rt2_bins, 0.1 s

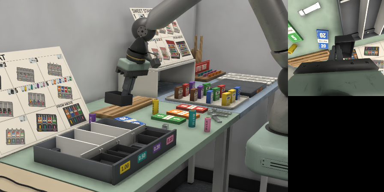R 542 205 128, 27 2 -96, 16 98 7, 2. Base. Camera -153 1290 415, 49 -84 -22, -86 -50 2

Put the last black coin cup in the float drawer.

0 114 140 128 126 128 131 255 128 128 128
